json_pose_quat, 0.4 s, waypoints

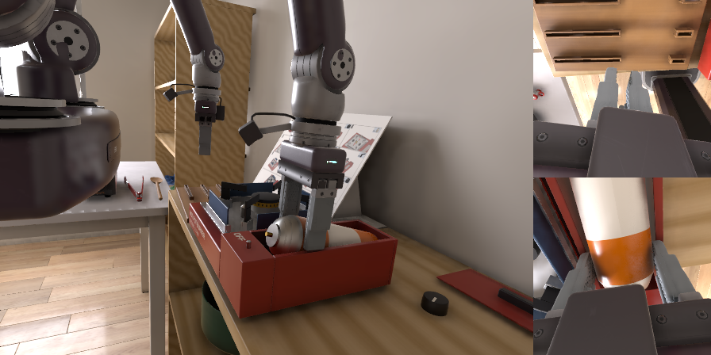R 384 -138 97, -4 0 -100, 0 -100 0, 65. L 346 294 147, 0 -1 -100, -26 -97 1, 14. Base. Camera 158 -492 262, 41 88 -22, 91 -41 7
{"right": {"position": [0.384, -0.138, 0.097], "rotation": [0.002, 1.000, -0.001, -0.021], "gripper": 0.065}, "left": {"position": [0.346, 0.294, 0.147], "rotation": [0.003, 0.992, -0.130, -0.002], "gripper": 0.014}, "base": [0.000, 0.000, 0.000]}

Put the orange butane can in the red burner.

{"right": {"position": [0.388, -0.138, 0.095], "rotation": [-0.001, 1.000, -0.002, -0.016], "gripper": 0.080}, "left": {"position": [0.347, 0.294, 0.148], "rotation": [0.004, 0.992, -0.130, -0.002]}, "base": [0.001, 0.000, 0.000]}
